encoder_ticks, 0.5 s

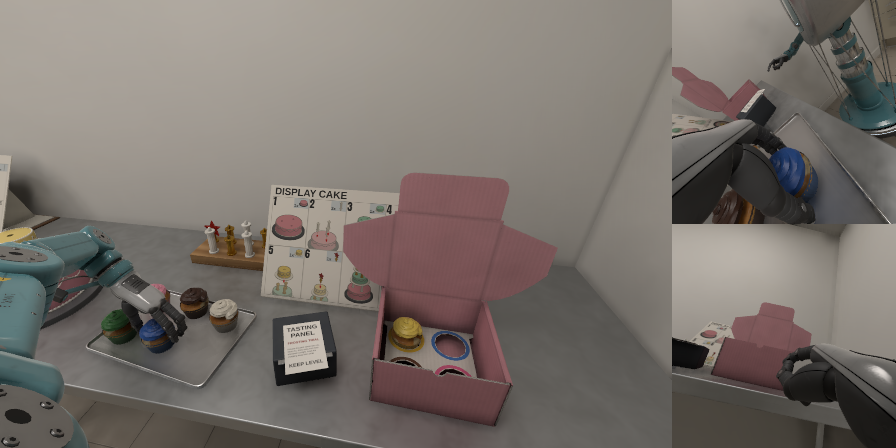R joints -2 28 -41 108 36 9 7, 384 -10 867, 42 75 -51, 69 10 71, 0, tips 33 78 95, 29 110 121, 5 40 64. L joints 39 83 -67 32 151 -93 -129, 261 658 894, 4 -7 -100, -42 91 -8, 78, tips 15 0 125, 21 -93 126, 4 -93 125. Torso joints 323. Base. Head 39 28. Camera 133 58 1408, 69 56 -46, 63 -77 0
2020,2361,1583,3281,2458,2145,2125,0,33,78,95,29,110,121,5,40,64,2497,2988,1288,2406,3761,993,576,78,15,0,125,21,-93,126,4,-93,125,323,0,0,2048,2495,2363

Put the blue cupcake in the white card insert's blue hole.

2020,2361,1583,3281,2458,2146,2125,0,33,78,95,29,110,121,5,40,64,2497,2989,1288,2408,3760,994,577,52,16,-14,125,21,-79,126,4,-80,125,323,0,0,2048,2495,2363
